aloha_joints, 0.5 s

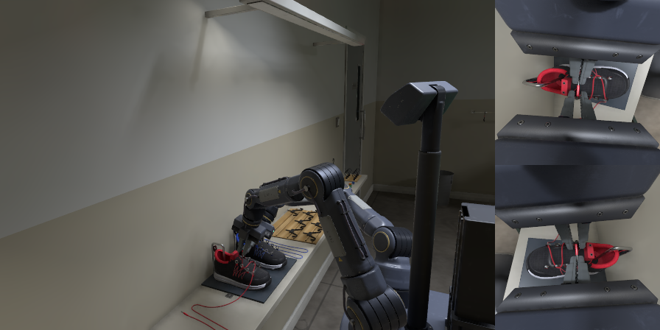R joints 37 64 81 93 -61 53 -50, 552 -31 128, 26 67 -69, 94 0 34, 2. L joints -45 39 -23 84 -13 49 -59, 548 7 141, 34 -4 -94, -94 1 -34, 12. Torso joints 470. Base. Camera -27 975 719, 47 -85 -23, -88 -48 -4
[-0.778, 0.683, -0.396, 1.466, -0.231, 0.860, -1.024, 0.10, 0.648, 1.113, 1.416, 1.624, -1.061, 0.920, -0.876, 0.02, 0.470, 0.000, 0.000, 0.000]

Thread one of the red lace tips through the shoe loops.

[-0.778, 0.683, -0.396, 1.466, -0.231, 0.860, -1.024, 0.00, 0.648, 1.114, 1.415, 1.624, -1.061, 0.919, -0.875, 0.11, 0.470, 0.000, 0.000, 0.000]
